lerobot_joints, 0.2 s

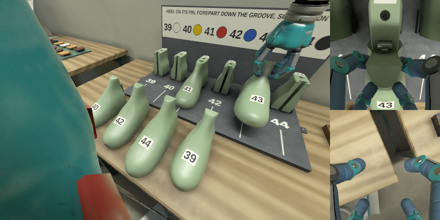R joints 81 88 -86 136 -107 67 29, 384 -325 225, 31 -1 -95, -72 -66 -23, 65, tips 0 -40 123, 39 0 123, 0 39 123, -39 0 123. L joints 74 26 -64 61 -108 87 22, 578 138 150, 7 3 -100, 90 -43 5, 35, tips 0 26 122, 28 0 122, 0 -23 122, -23 0 122. Torso joints 512. Base. Head 51 43. Camera 129 64 311, 46 57 -68, 78 -63 0
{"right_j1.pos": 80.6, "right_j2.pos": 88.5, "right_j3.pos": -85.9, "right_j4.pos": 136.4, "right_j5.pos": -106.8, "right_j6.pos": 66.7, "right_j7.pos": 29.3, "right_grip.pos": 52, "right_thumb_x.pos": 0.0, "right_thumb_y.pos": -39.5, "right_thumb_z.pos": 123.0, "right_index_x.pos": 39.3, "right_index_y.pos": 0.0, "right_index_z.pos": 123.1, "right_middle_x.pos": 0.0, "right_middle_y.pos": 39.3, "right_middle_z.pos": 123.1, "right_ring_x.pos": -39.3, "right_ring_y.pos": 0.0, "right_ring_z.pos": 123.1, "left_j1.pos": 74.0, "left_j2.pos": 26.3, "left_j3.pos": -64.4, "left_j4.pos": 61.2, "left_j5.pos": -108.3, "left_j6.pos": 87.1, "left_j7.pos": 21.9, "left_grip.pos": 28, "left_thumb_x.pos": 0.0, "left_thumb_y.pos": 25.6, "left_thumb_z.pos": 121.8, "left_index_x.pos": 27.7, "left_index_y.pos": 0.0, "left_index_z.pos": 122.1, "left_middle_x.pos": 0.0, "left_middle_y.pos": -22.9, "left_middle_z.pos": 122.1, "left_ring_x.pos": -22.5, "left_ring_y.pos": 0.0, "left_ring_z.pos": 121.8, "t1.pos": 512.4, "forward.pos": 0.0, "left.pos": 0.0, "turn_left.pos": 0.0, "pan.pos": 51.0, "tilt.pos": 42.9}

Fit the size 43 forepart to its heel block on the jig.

{"right_j1.pos": 80.5, "right_j2.pos": 88.6, "right_j3.pos": -85.9, "right_j4.pos": 136.5, "right_j5.pos": -106.9, "right_j6.pos": 66.7, "right_j7.pos": 29.4, "right_grip.pos": 52, "right_thumb_x.pos": 0.0, "right_thumb_y.pos": -39.4, "right_thumb_z.pos": 123.0, "right_index_x.pos": 39.6, "right_index_y.pos": 0.0, "right_index_z.pos": 123.1, "right_middle_x.pos": 0.0, "right_middle_y.pos": 39.6, "right_middle_z.pos": 123.1, "right_ring_x.pos": -39.6, "right_ring_y.pos": 0.0, "right_ring_z.pos": 123.1, "left_j1.pos": 72.4, "left_j2.pos": 25.1, "left_j3.pos": -65.4, "left_j4.pos": 59.6, "left_j5.pos": -109.2, "left_j6.pos": 84.8, "left_j7.pos": 21.3, "left_grip.pos": 16, "left_thumb_x.pos": 0.0, "left_thumb_y.pos": -1.3, "left_thumb_z.pos": 106.1, "left_index_x.pos": -11.3, "left_index_y.pos": 0.0, "left_index_z.pos": 96.2, "left_middle_x.pos": 1.0, "left_middle_y.pos": 12.1, "left_middle_z.pos": 96.2, "left_ring_x.pos": 11.5, "left_ring_y.pos": -1.0, "left_ring_z.pos": 98.8, "t1.pos": 512.5, "forward.pos": 0.2, "left.pos": 0.0, "turn_left.pos": 0.0, "pan.pos": 51.0, "tilt.pos": 42.9}
